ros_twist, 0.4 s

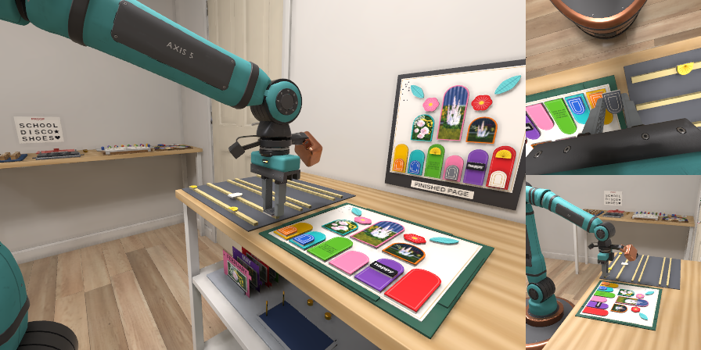R 386 -328 55, 1 1 -100, 58 82 1, 29. Base. Camera -111 -457 249, 93 29 -23, 30 -96 1

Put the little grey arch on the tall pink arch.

twist: {linear: {x: -0.123, y: -0.201, z: -0.016}, angular: {x: 0.00, y: 0.00, z: 0.00}}
gripper: {position: 0.023}
cmd_vel: {linear: {x: 0.000, y: 0.000}, angular: {z: 0.000}}
